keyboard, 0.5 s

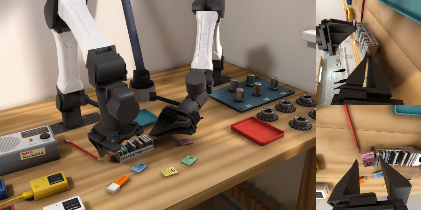R -146 506 790, 7 99 8, 65 -10 75, 52. L -28 516 874, -60 40 -70, 28 92 29, 6. Camera 1347, -1 44 90, 100 3 0

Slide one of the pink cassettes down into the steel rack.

R> a3 r8 w1 i7 e2 l13 L> x4
